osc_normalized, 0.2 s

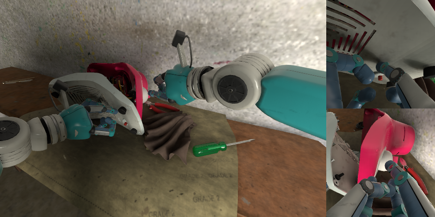R 484 217 165, 35 87 -34, 58 -49 -65, 0, tips 0 18 108, 18 0 130, 0 27 132, -18 0 131. L 427 323 89, 95 -27 -18, 7 -37 93, 6, tips 0 0 124, 19 0 91, 0 -19 91, -19 0 91. Head 26 31. Camera 157 40 327, 77 37 -52, 44 -90 0

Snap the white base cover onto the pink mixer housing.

[-0.164, -0.045, -0.020, -0.045, -0.106, 0.039, 1.00, 0.000, 0.000, 0.000, 0.000, 0.000, 0.000, 0.000, 0.000, 0.000, 0.000, 0.000, 0.000, 0.000, 0.000, 0.000, 0.000, 0.000, 0.000, 0.88, 0.000, 0.000, 0.000, 0.000, 0.000, 0.000, 0.000, 0.000, 0.000, 0.000, 0.000, 0.000, 0.000, 0.000]
